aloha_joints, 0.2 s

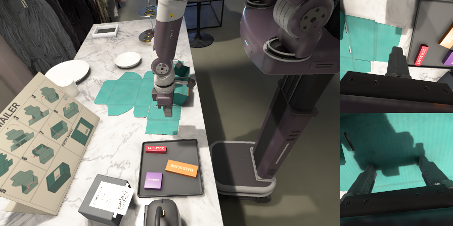R joints -19 66 27 61 0 26 18, 491 -42 15, 1 0 -100, -1 100 0, 92. L joints 10 44 22 100 0 15 -9, 428 255 117, 0 0 -100, -1 100 0, 0. Torso joints 939. Base. Camera 326 761 663, 13 -68 -73, -99 -10 -8
[0.175, 0.760, 0.379, 1.738, -0.007, 0.263, -0.162, 0.00, -0.328, 1.145, 0.476, 1.059, -0.001, 0.454, 0.319, 0.97, 0.939, 0.000, 0.000, 0.000]

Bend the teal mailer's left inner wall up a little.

[0.174, 0.761, 0.377, 1.735, -0.008, 0.267, -0.160, 0.00, -0.325, 1.154, 0.477, 1.054, 0.007, 0.449, 0.308, 0.97, 0.939, 0.000, 0.000, 0.000]
